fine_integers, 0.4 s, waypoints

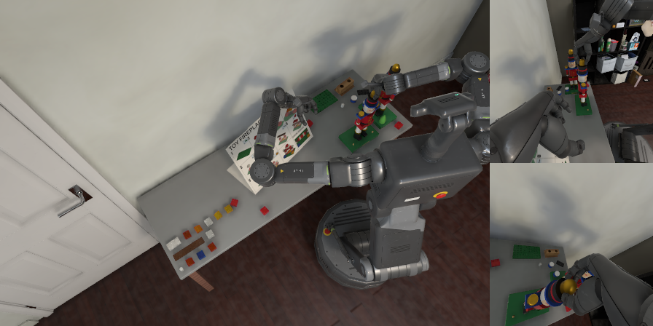R 422 -7 370, 1 1 -100, 97 -23 1, 22, tips 15 27 124, 24 64 125, 6 65 125, -10 42 56, -22 41 51. L 351 297 380, -39 -33 -86, -64 77 0, 39, tips 15 -9 124, 15 -84 125, 6 -43 74, -10 -40 66, -22 -39 60. Base. Camera -483 598 1684, 46 0 -89, -15 -99 -8
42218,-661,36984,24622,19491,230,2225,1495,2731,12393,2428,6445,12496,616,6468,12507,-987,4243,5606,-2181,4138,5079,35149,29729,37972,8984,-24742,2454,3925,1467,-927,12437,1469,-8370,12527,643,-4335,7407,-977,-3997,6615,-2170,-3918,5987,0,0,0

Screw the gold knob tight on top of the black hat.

42186,-687,37118,23812,20477,161,2561,1513,2526,12398,2425,6711,12491,622,6715,12538,-987,4143,5606,-2146,4140,5074,35135,29728,37974,8988,-24751,2448,3912,1463,-937,12438,1476,-8430,12526,645,-4342,7341,-977,-3997,6625,-2154,-3920,5995,1,15,0
